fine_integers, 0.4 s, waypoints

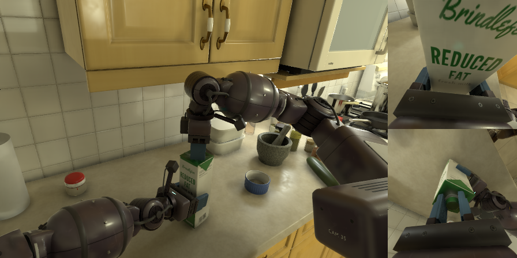R 651 -29 235, 0 0 -100, -81 58 0, 26. L 650 -21 96, 24 -94 -25, -97 -25 0, 68. Camera 214 293 553, 74 -52 -42, -55 -83 5
65131,-2940,23543,14365,-27906,-9,2601,65019,-2145,9608,15951,-12360,12385,6847

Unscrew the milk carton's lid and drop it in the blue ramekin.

65167,-2688,23489,25023,-19087,-25,1896,64989,-2220,9589,15886,-12566,12334,6200
